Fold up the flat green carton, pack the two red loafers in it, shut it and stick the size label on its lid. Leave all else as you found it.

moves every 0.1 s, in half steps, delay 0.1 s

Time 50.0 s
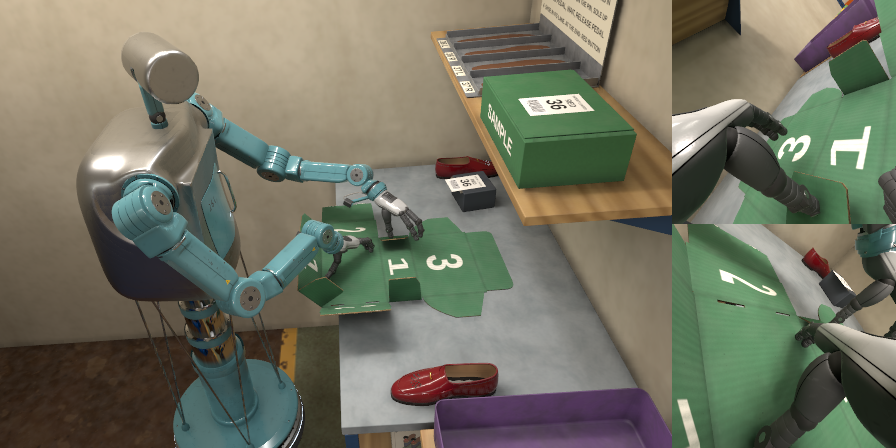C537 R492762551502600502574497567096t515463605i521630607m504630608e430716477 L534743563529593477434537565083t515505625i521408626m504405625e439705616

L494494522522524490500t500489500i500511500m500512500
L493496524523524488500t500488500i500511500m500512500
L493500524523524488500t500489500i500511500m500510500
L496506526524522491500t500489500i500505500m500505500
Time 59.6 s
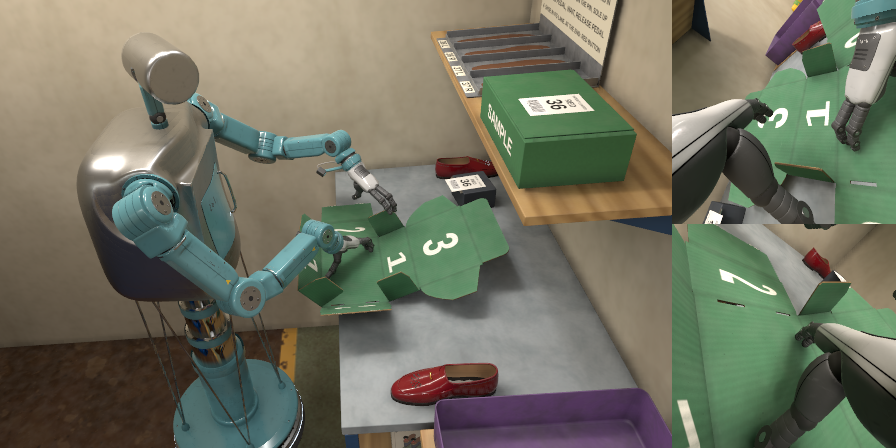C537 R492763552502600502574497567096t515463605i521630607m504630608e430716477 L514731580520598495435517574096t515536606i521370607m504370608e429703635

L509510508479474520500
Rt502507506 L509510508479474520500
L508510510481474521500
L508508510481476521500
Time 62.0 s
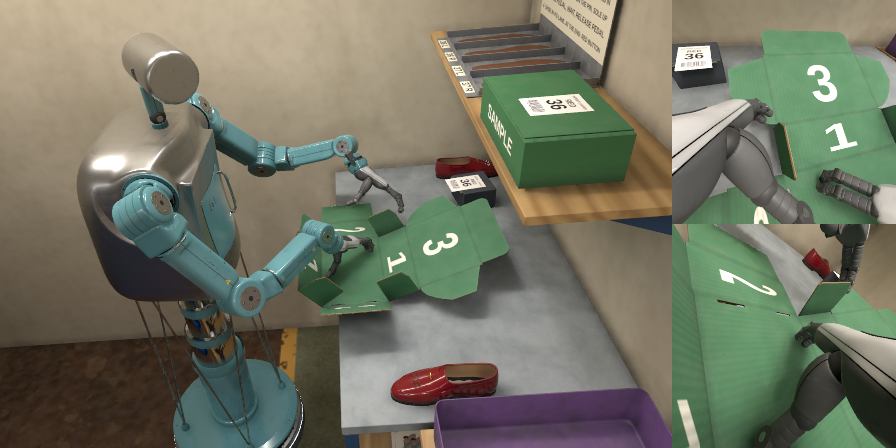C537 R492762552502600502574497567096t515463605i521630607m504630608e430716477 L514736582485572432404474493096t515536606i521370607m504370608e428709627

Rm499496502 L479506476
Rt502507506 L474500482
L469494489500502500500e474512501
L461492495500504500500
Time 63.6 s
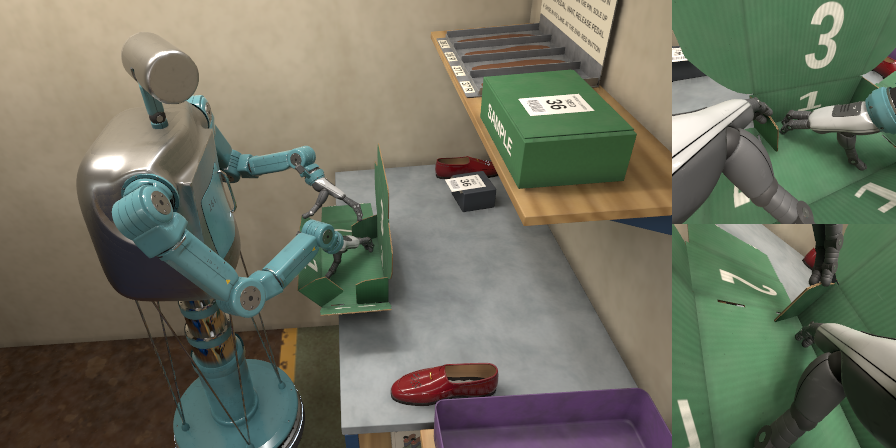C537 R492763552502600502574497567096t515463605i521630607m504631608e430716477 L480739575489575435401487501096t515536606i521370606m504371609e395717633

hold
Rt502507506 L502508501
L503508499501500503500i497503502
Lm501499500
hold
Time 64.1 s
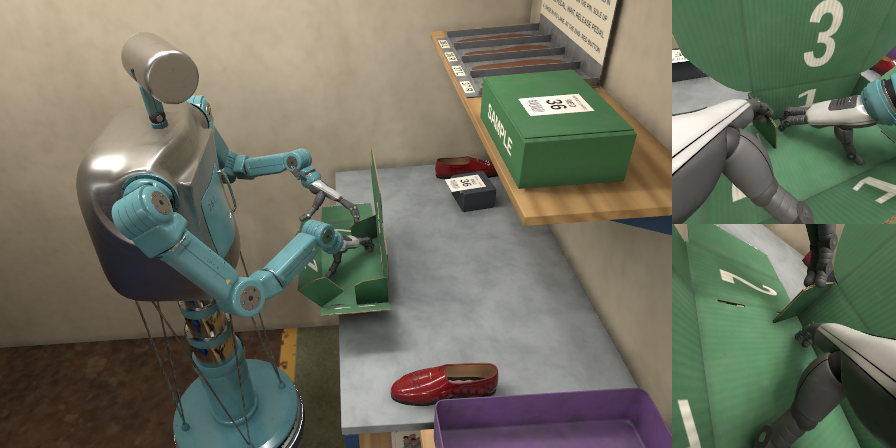C537 R492762552502600502574497567096t515463605i521630607m504631608e430716477 L479740574490575435401488501096t515536606i522371608m504370608e394717633

R499524495i500498502 L503506502i496502501m500499500
R499508495t501509508i500493506m500492507
R499486495t500513511i500488510m500488510 Li496501501
R493466484504506500500i500488510m500486511
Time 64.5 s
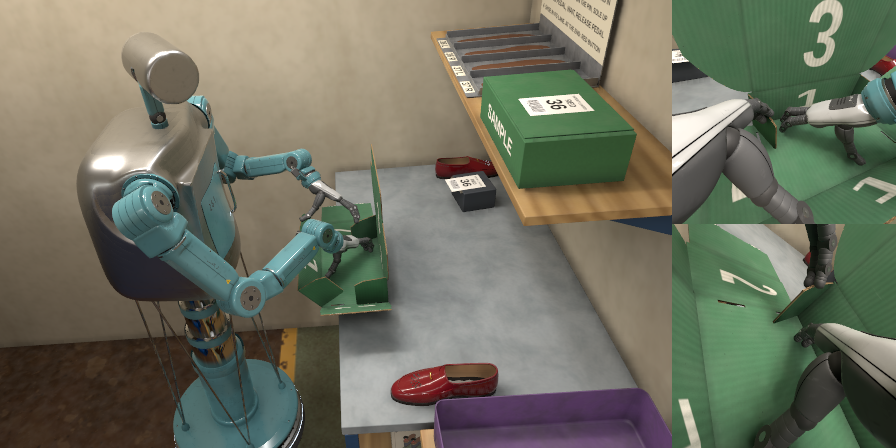C537 R492762551501600501574498567096t515465608i521626610m504630610e430716477 L479740574490575435401488501096t515536606i522372608m504370609e394717633

R483452474512512495500t500509507i500487509m500485510 Li496500500m501499499
R471440459515516495500t500506504i500486508m500487508e467514446
R462432447514514497500i500492504m500491504e467512438
R453430442510510499500t500504502i500494503m500494503 Li495500499
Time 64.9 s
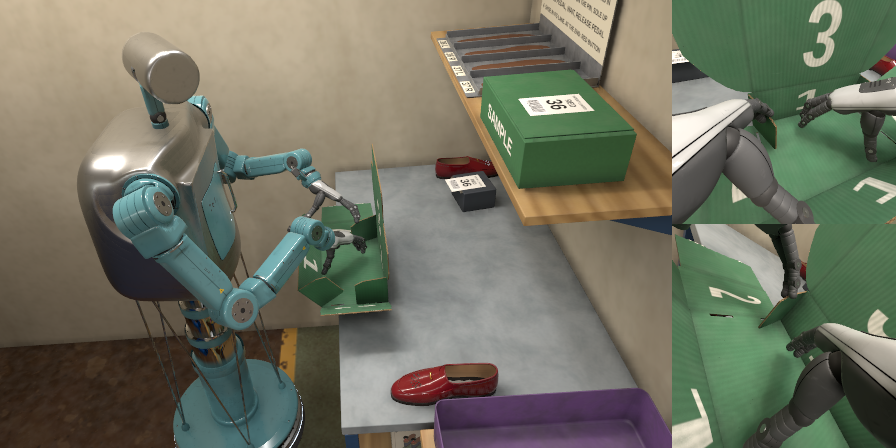C537 R488751545504600509579491560096t515478618i521610622m504611623e426718470 L480740574490575435401488501096t515536606i522371608m504369608e394717633

R448430443509508501500t500504502m500496501
R436436451508508502500t500508504
R427446459507506500500t500506502i500494502m500497501
R426482488508504491500t500499499i500500501m500500501
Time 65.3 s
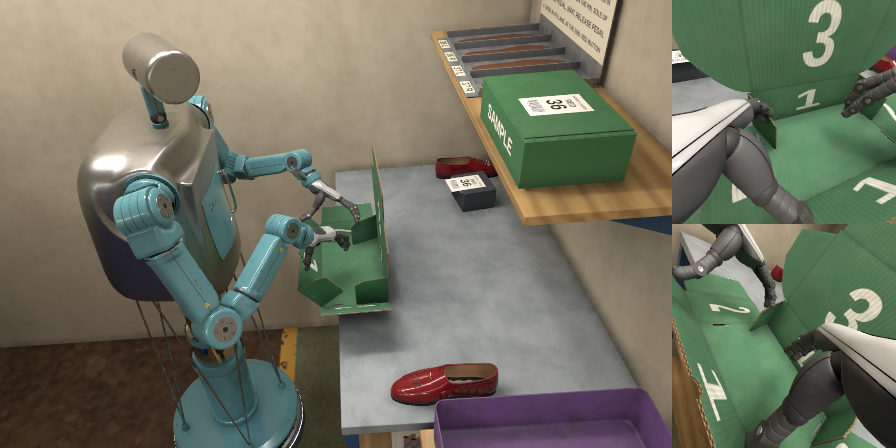C537 R475737534505599515583487554096t515484621i521606624m504606625e418720458 L480740574490575435401488501096t515536606i522371607m504369608e394717633

R431520522509504482500t500503502m500500501 Li495500499
R449540542511502474500m500501500
R474542543509500468500 Lm500501501
R492536533509500466500t500501501 Li494499500
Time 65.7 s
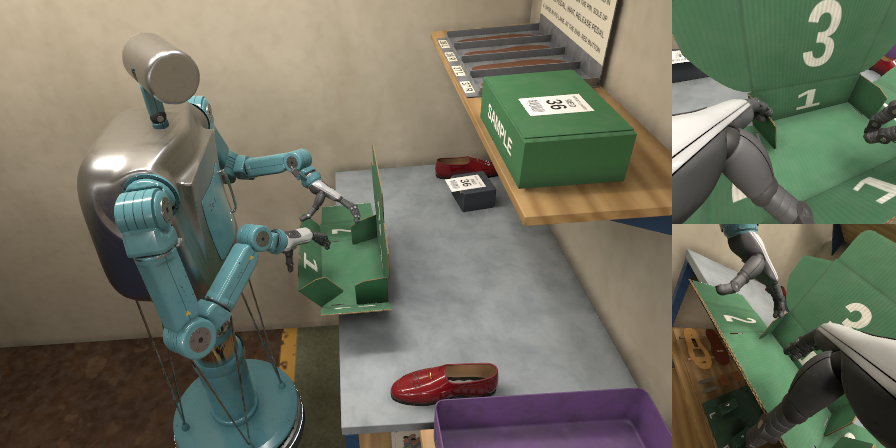C537 R464741540523595522580468551096t515488623i521604625m504606626e399724455 L479740574490575435401488501096t515536606i522371607m504369607e394717633

R499524521509500466500
R514498511505500475500
R535474504 Lm501501501
R550466502 L503508502
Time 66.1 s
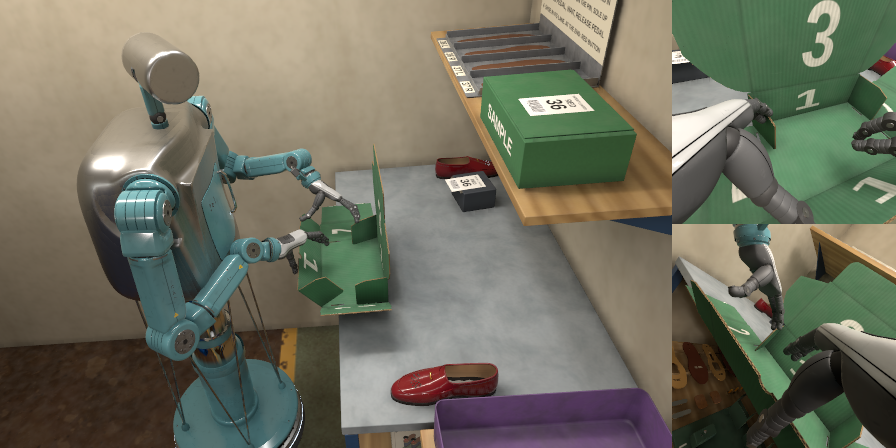C537 R467741543539588526573453549096t515488623i521604625m504606625e394725457 L479740574490575435401489502096t515536606i521370607m503369608e394717633

R553470501 Lm502501501
R552476503
R552478503e555490502 L502508504
R537484501t501501501e540492498 L502512501500496500500i495501499
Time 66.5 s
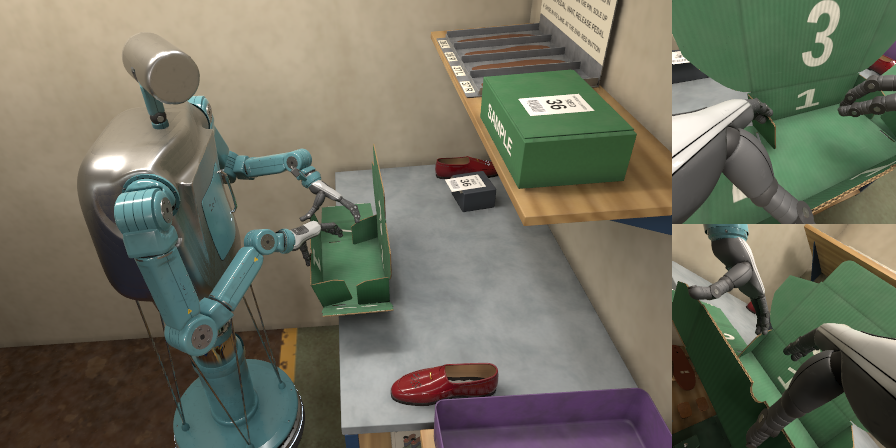C537 R476736543539588526573453549096t515487623i521604625m504606625e402724458 L480740574491575435401489501096t515536606i521370607m503369608e394717633

L500516496501490494500
L499518490502486489500m502501500
L499518490501486487500
L500514493501490491500
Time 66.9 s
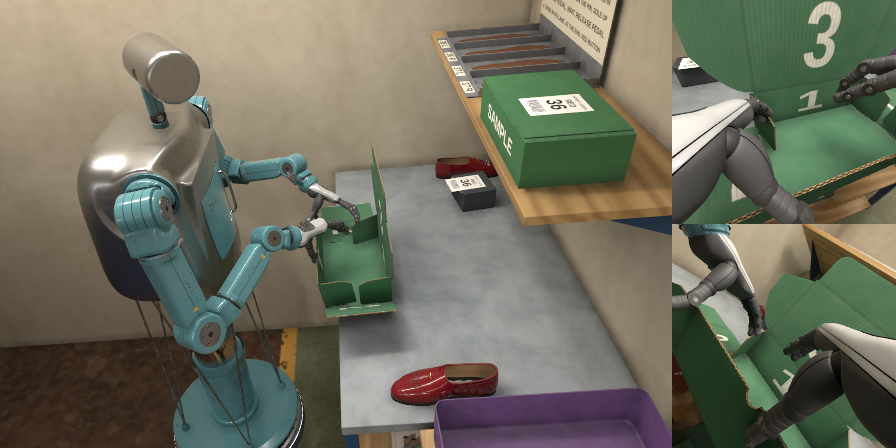C537 R480735543539588526573453549096t516488623i521604625m504606625e407723458 L480742573503576435400498494096t515536606i521370606m503370608e388719629

Lm503500501
Rt499502501 Li495501501
L502504501
hold
Lt489494507
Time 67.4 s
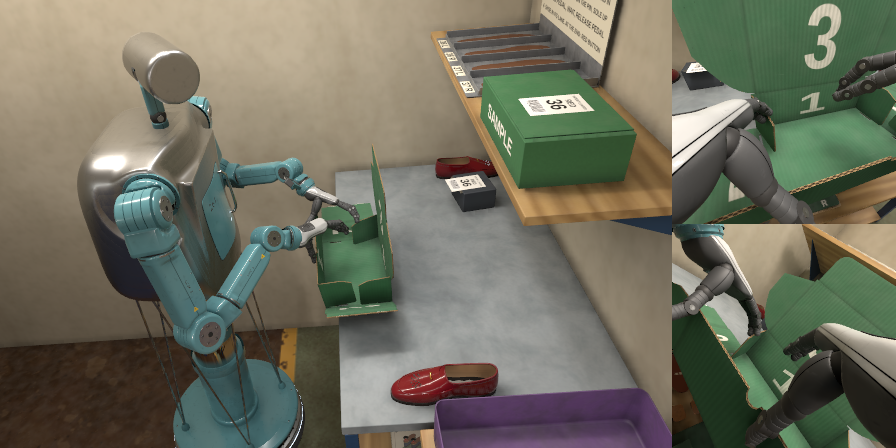C537 R479735543539588526573453549096t516488623i521604625m504606625e407723458 L480743572506576436400500492096t515536606i521369606m503369608e386719627

Lt490486511
Lt489475514
Rt499501500 Lt491482507
Lt492486504
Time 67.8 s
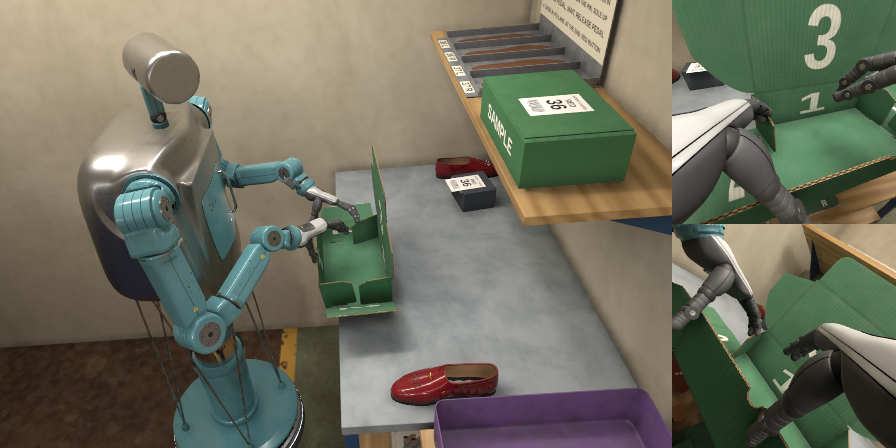C537 R480735543539588526573453549096t515489623i521604625m504606625e407723458 L480742572505576436400500492096t504519619i521369606m503369608e386719627

Rt500499500 Lt492492501
Lt494495500
Lt498498500
Lt502500500
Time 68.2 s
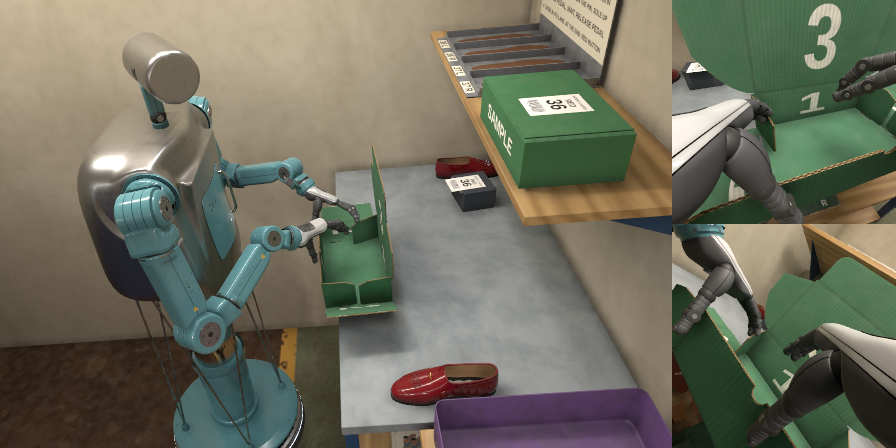C537 R480735543539588526573453549096t515488623i521604625m504606625e407723458 L480742572505576436400500492096t496510620i521369606m503369608e386719627

Lt504500501i494501500
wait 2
R490502485507488500500t500506501i500496501m500496500
R479502469514478499500t500511501i500490501m500490500
R475502460521474501500t500513501i500490500m500488500
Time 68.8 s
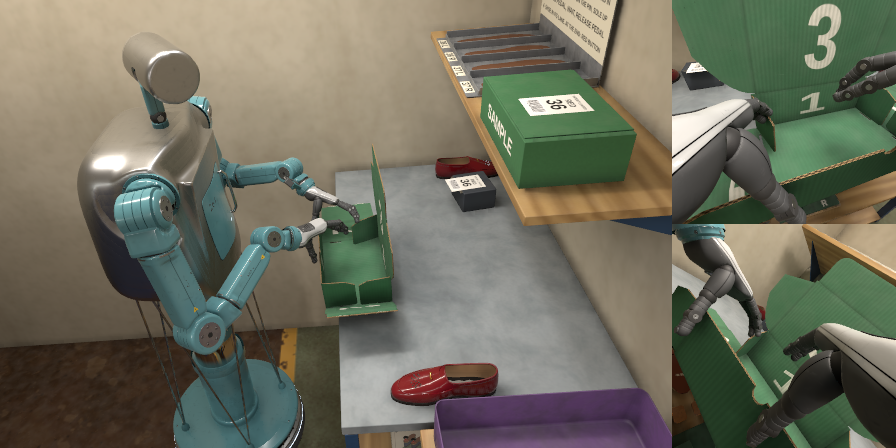C537 R478735542538587531570451552096t515491624i521601626m504604625e407721450 L480742573506576436400500492096t499510621i521370607m503370608e386719627

R475502460525474501500t500511501i500493499m500488500
R474504454531476500500i500492499m500489500
R472506446533480499500t500504498i500496500m500495500
R469508435536484498500t500500499i500496500m500496500
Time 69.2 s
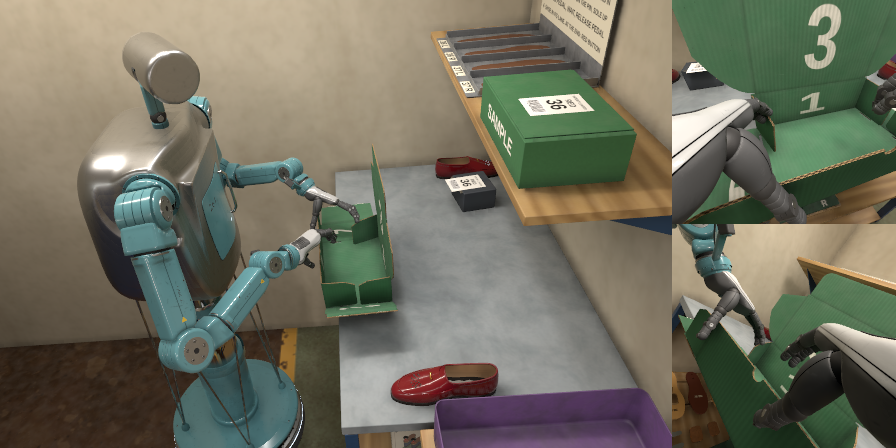C537 R472735533531579553561441553070t515504625i521589625m504589625e404712431 L480742572506576436400500492096t499510621i521369606m503369608e386719627

R465510426536490498500t500502500
R462512419537498496500t500502500i500497500m500498500
R463514417538506495500t500509500i500494500m500497500
R467516422536514494500t500501500i500499500m500499500
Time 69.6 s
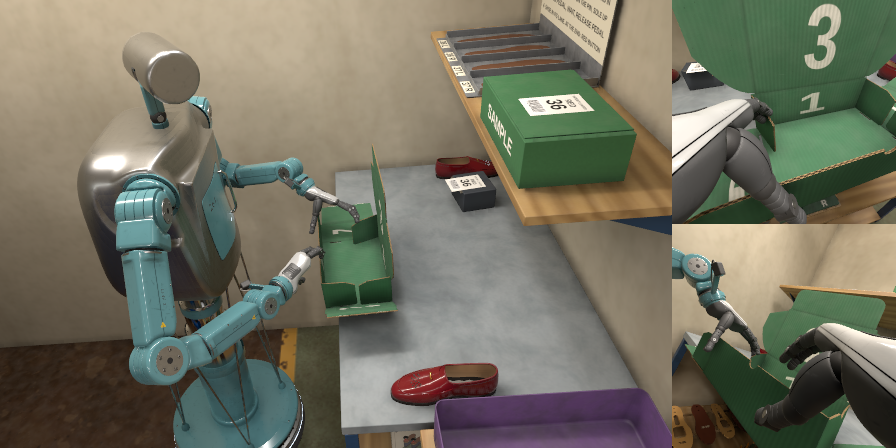C537 R466736520529565571557429542066t515506625i521586625m504587625e396704422 L480742572506576436400500492096t499510621i521369606m503369608e386719627

R471518427535520493500i500502500
R474518434533522492500t500497500m500501500
R478520438530524492500
R484520444527528493500
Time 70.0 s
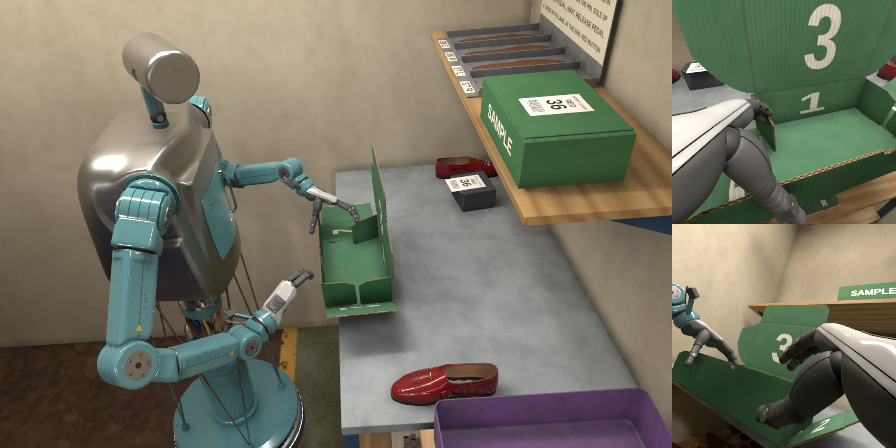C537 R460739505541544580557419515063t515508625i521586626m504586625e382703421 L480742572506576436400500492096t499510621i521369606m503369608e386719627

R489520452526530492500
R492520458526530492500
R495520462527528493500
R497520466526528495500
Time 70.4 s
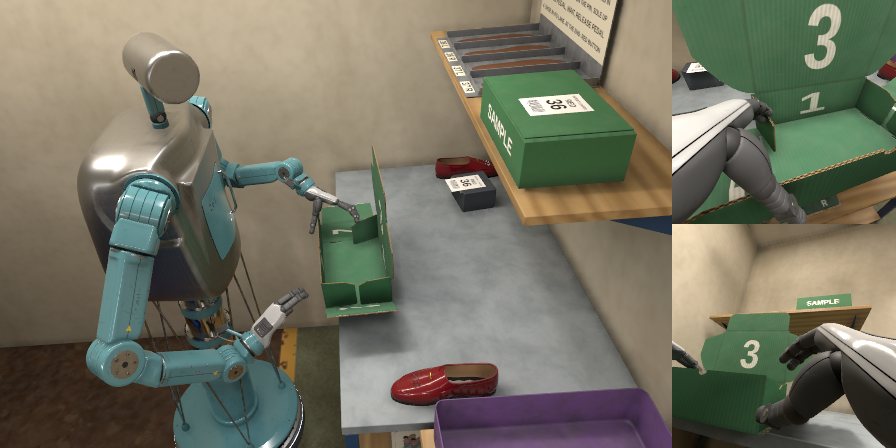C537 R457742493558526577553416488064t515507625i521586626m504586625e373707428 L480742572506576436400500492096t499510621i521369606m503369608e386719627

R502520469524530495500
R504518474524530495500
R506518478525530496500
R511516481525530496500
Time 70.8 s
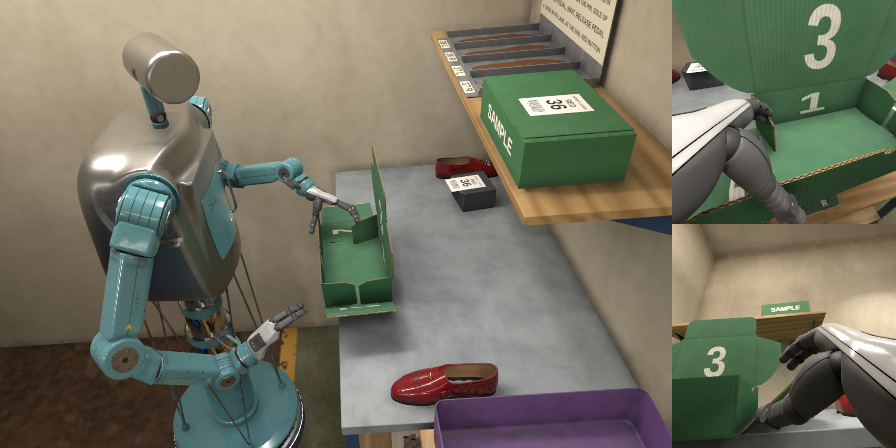C537 R458745486574510566544418463064t515507625i521586626m504586625e370713438 L480742572506576436400500492096t499510621i521369606m503369608e386719627

R514516485525530496500
R517514487524530498500
R518514490526530499500
R520512493525530501500
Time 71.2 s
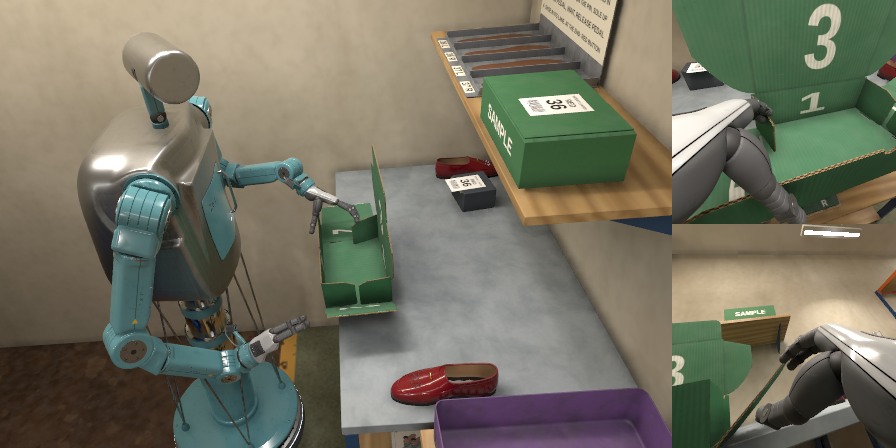C537 R461748482587497550532426440064t515507625i521586626m504586625e370719450 L480742572506576436400500492096t499510621i521369606m503369608e386719627

R524510495524530503500
R527508497526530504500
R528506500526528506500
R530504504525528508500
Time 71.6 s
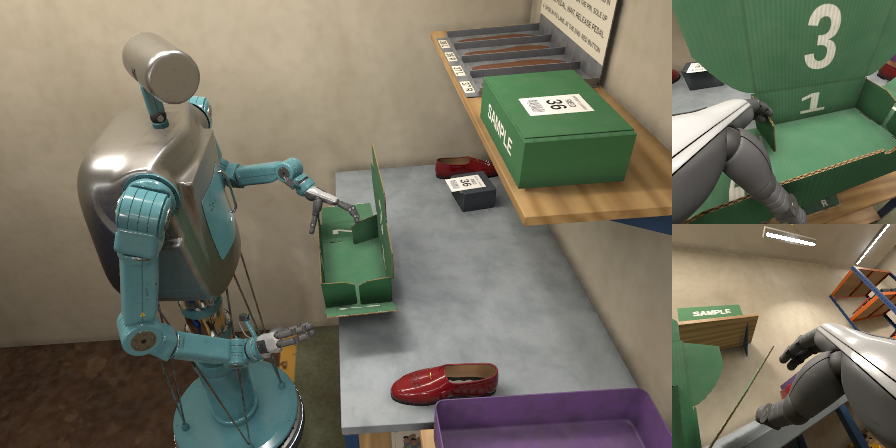C537 R466750480595490529517440422064t515507625i521586626m504586625e372723463 L480742572506576436400500492096t499510621i521369606m503369608e386719627

R529502506524526507500
R519500504516516505500
R508500502505506503500
hold
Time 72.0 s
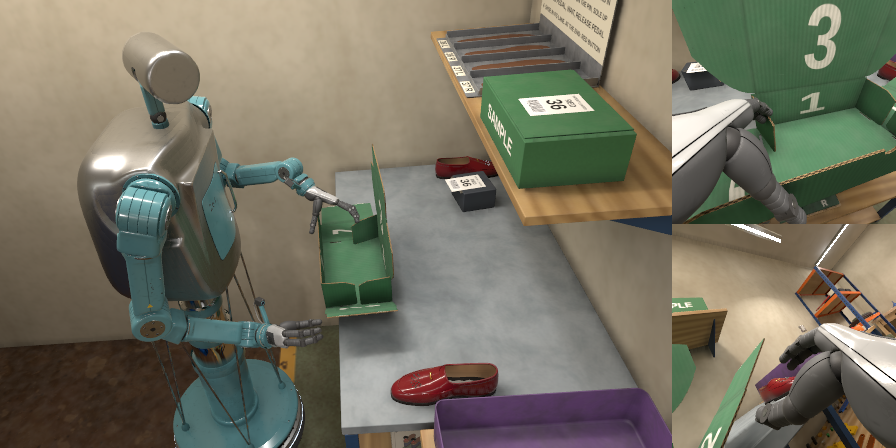C537 R471750480599492510506454411064t515507625i521586626m504586625e374725474 L480742572506576436400500492096t499510621i521370606m503369608e386719627

hold
R527498502498500499500
R553494506496500500500
R565492508493500500500
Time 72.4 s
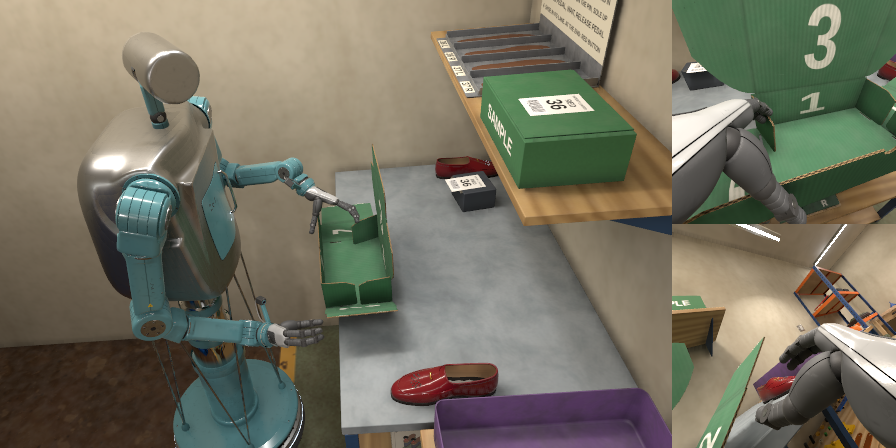C537 R473750480599492510505453412064t515507625i521586626m504586625e375725474 L480743572506576436400500492096t499510621i521369606m503369608e386719627

R557492510488500500500
R534490513479498497500
R511486516470496496500
R501484517463496496500
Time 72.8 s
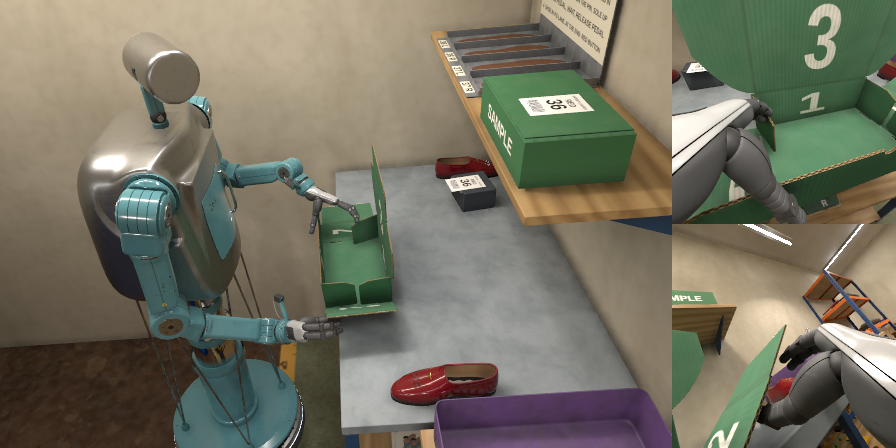C537 R484748482599492511505445416064t515507625i521586626m504586625e384726476 L480743572506576436400500492096t499511621i521369606m503369608e386719627

R501482517463496496500
R501482517463496496500
R500482516462496494500
R499484518462496494500
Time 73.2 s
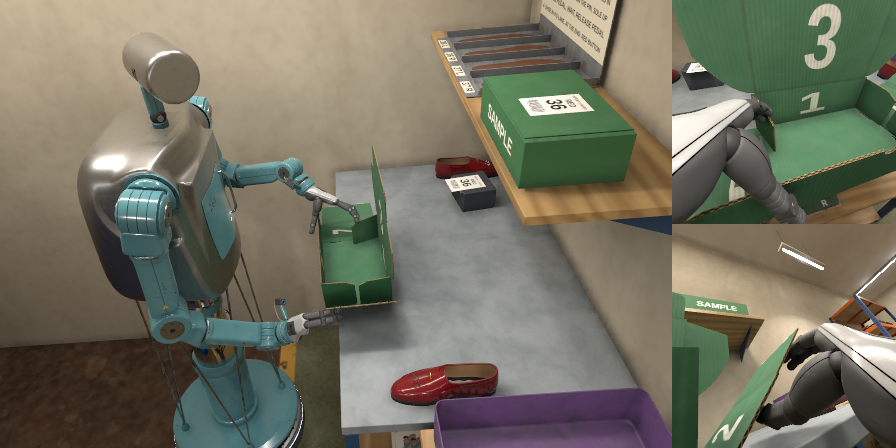C537 R484745486598493516505425434064t515507625i521586626m504586625e385726472 L480743572506576436400500492096t499511621i521369606m503369608e386719627

R501484517463498496500
R501482517463498496500
R500482516464496495500
R499484518464494495500e500496465
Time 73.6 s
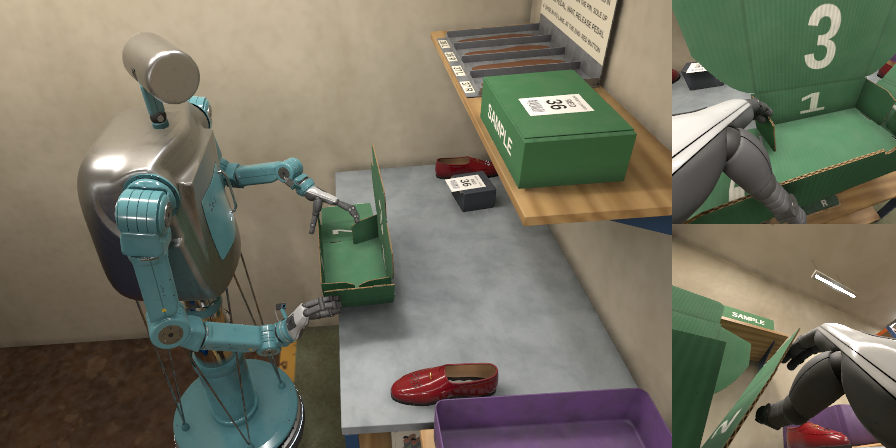C537 R484741490598494519503410457064t515507625i521587626m504586625e385726468 L480743572506576436400500492096t499511621i521369606m503369608e386719627

R501484517463494496500
R501486517463492496500
R499490521463490496500i501499500
R499494521463488499500
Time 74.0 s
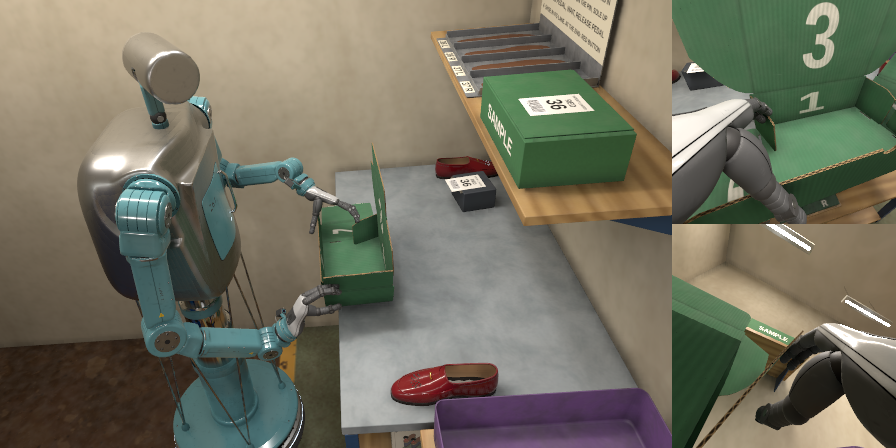C537 R484738494597498526501401486065t515507625i520587625m504586625e385725459 L480742573506576436400500491096t499511621i521368605m503368608e386719627

R499494521463486499500i502499500
R499492521463486499500
R502492520464486497500i502500500
R502492520465486500500 Lt498499500
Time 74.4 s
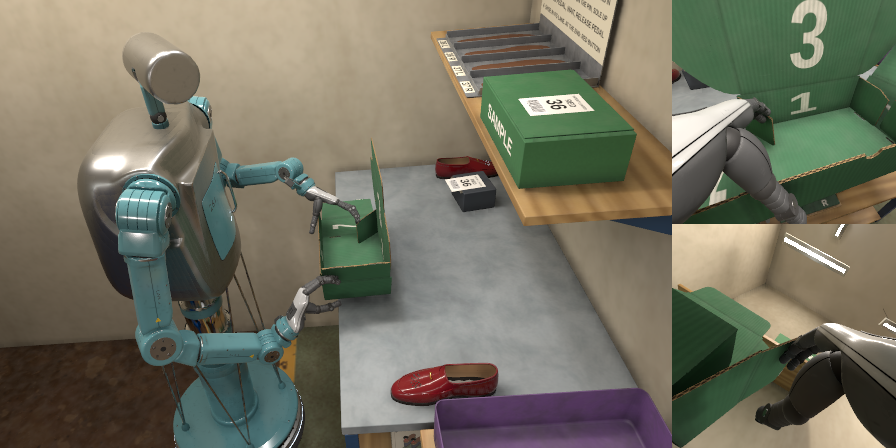C537 R484737498594504533501400509064t515507625i521585625m504586625e385723452 L480743573505576436400500491096t499511621i518368605m505369608e386719627

R501494517465484500500 Lt497499499
R501494517466482503500 Lt496499499
R501494517466482506500i500501500
R501496517470482508500 Lt499498500
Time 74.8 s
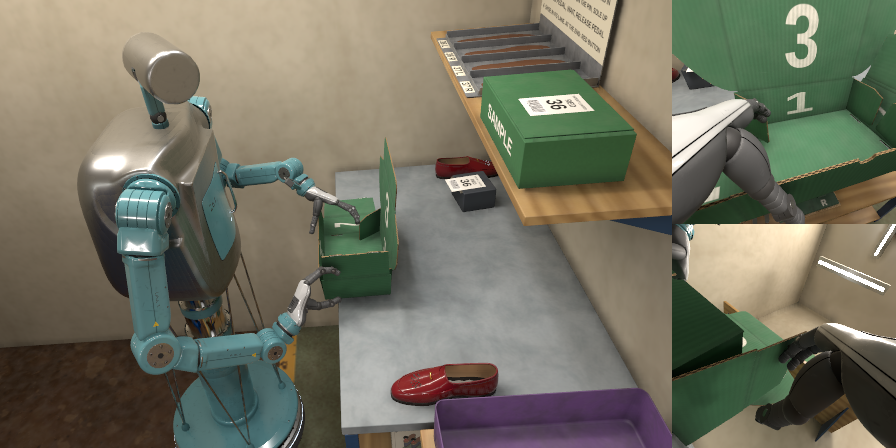C537 R484736502590514541499406534064t515507625i522586625m504586625e386720443 L480743572505576436400500491096t497510620i518369605m505370609e386719627

R502498515471480510500 Lt499498500
R502498515470478512500i499501500
R502498515470478512500 Lt500498500
R502498515471480510500 Lt501499500
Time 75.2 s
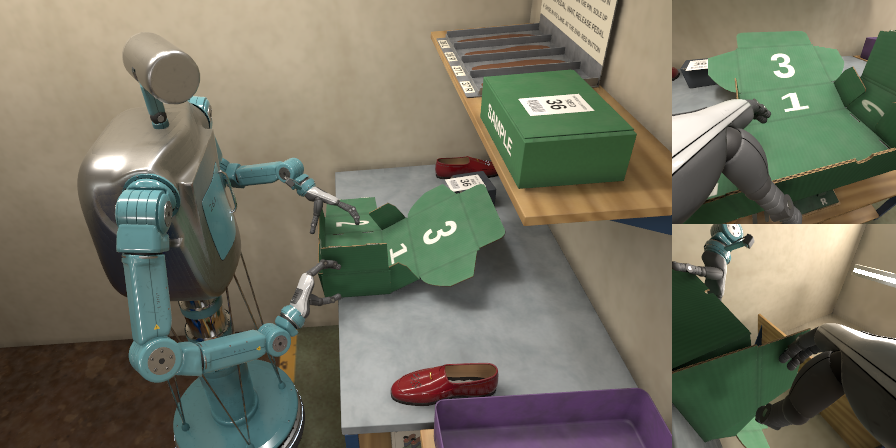C537 R484736506581532549499417556064t515507625i521586625m504586625e394712430 L480743572505576436400499492096t495509620i517370606m505370609e386719627

R504498516471480510500 Lt502499501
R504498516471480513500 Lt502500501
R503500514471482518500 Lt502500500
R505502512470484519500
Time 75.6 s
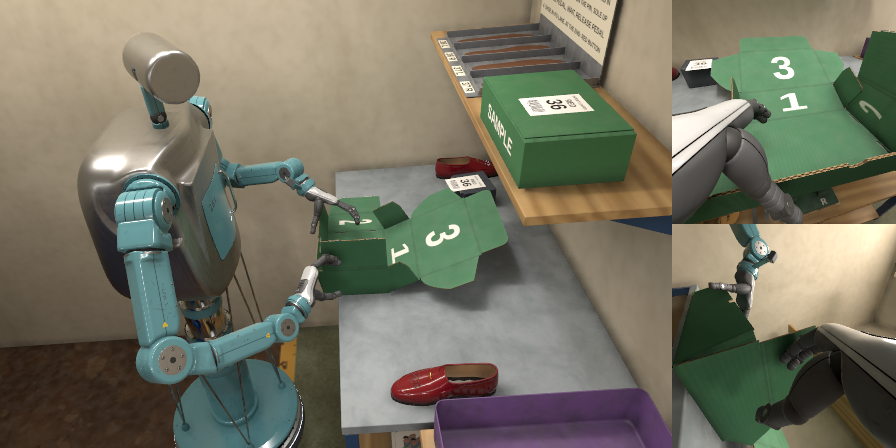C537 R484736509572547552496429570064t515507625i521586625m504586625e402705423 L480743573505576436400499492096t497508620i517370606m505370609e387719627

R505502512470484519500i501500500 Lt501500500
R506502513472484520500
R506502513473484521500
R505502512473484521500 Lt501500500
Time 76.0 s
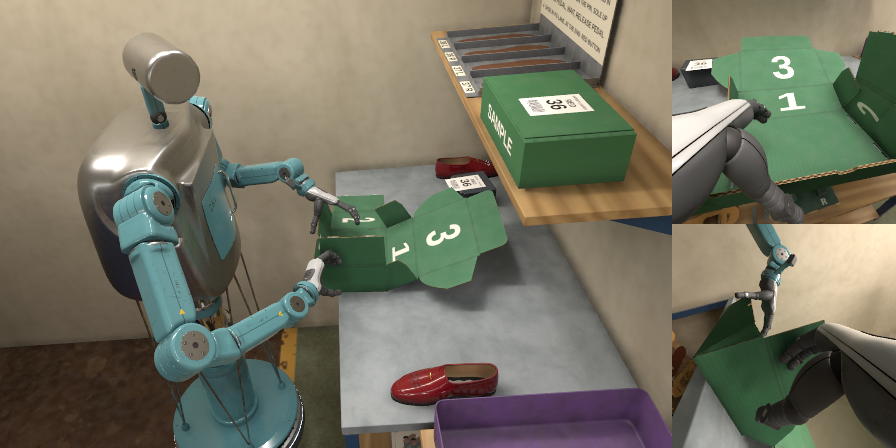C537 R485737512556569546497446584064t515507625i521586625m504586625e423687416 L480743572505576436400499492096t498508620i517370606m505370609e387719627

R505502512472486520500
R506504510471488522500
R506504510471488525500
R508506507470490527500
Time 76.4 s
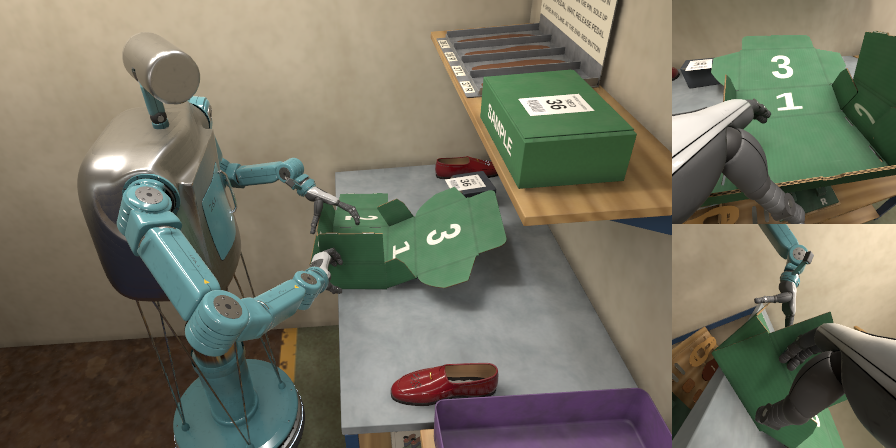C537 R485738514543582537495461592064t515507625i522586625m504586625e437673419 L480743572505576436400499492096t499508620i517370606m505370609e387719627

R509506505470490527500
R509506505472492528500m500501500
R510506506473492526500
R507504504481496517500
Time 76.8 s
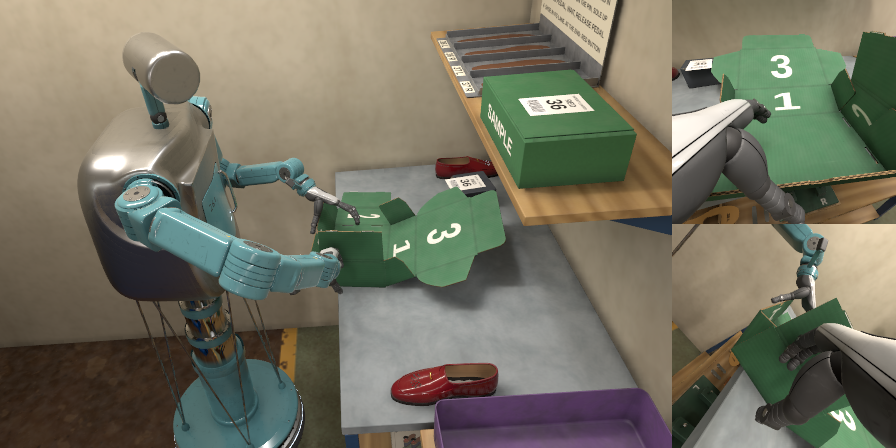C537 R486740514522596520495481598064t515507625i522586625m504586625e457649436 L480743572505576436400499492096t499508620i517370606m505370609e387719627

R503500502491498507500
hold
hold
Rm499501499
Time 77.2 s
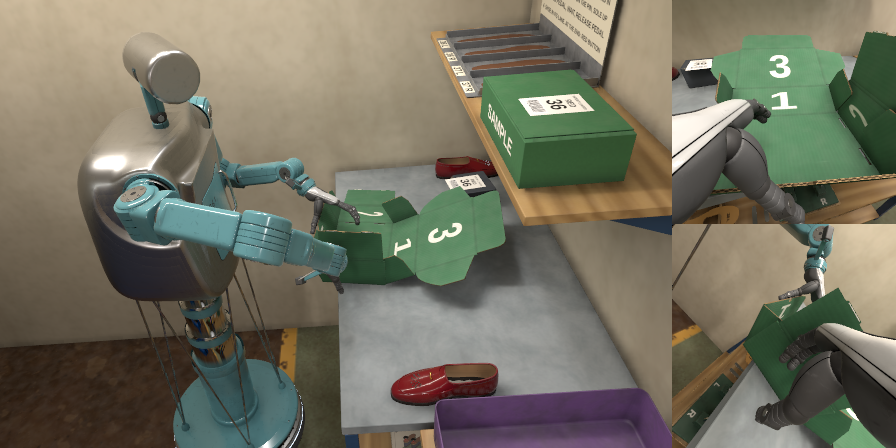C537 R486740514516598515494486599064t515507625i522586625m504586625e459646440 L480743572505576436400499492096t499508620i517370606m505370609e387719627

hold
hold
hold
R494494475t500496500i500504500m500504500 L501472503t508514497i503502502m499501500
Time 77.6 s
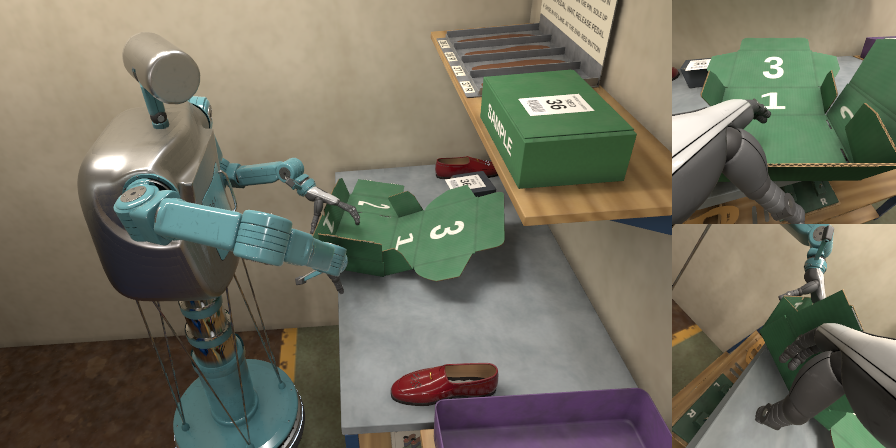C537 R486740514516598515494486599065t515507625i522586625m504587625e459646440 L480743573505576436400499492096t499508620i517370606m505370609e387719627

R487484451t500491500i500509500m500511500 L501442505t514528486i503500501m499500499
R486476438t500486500i499514500m501515501 L501428505t514526486i503500500
R484470437t500484498i500516498m501516500 L508434507499502502500t509515489
R484458437t500483495i500516495m500516497e456468448 L534458525496508507500i501500500
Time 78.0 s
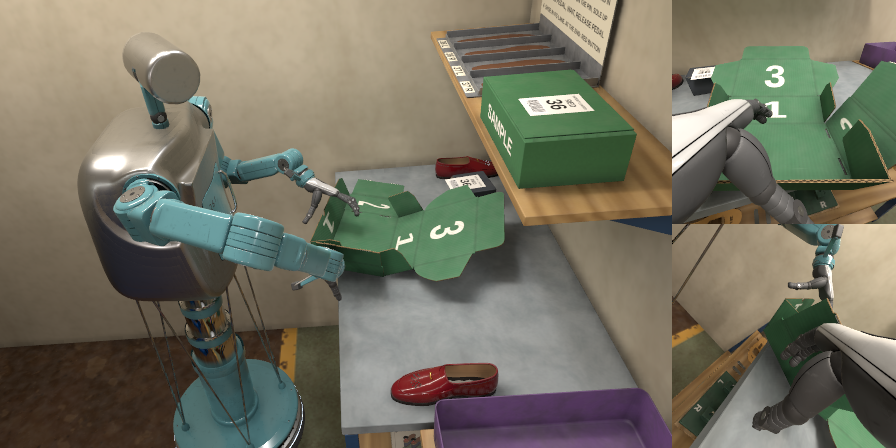C537 R485737506517598515494486599083t515498625i521596626m504597625e454643433 L480734573505576436400499491096t511532610i520370607m504370608e389719629

R485448440502500501500t500483492i500516492m500515493e444472438 L564480545494516510500i501500500
R488446446509502501500t503482490i500515491m500517489e433492430 L584492559493520512500
R491452457517502499500t500483488i500517488m500514489e430520430 L589494565491522511500e596466518
R498458480527506497500t498487489i500514489m500511491 L588490567492522509500
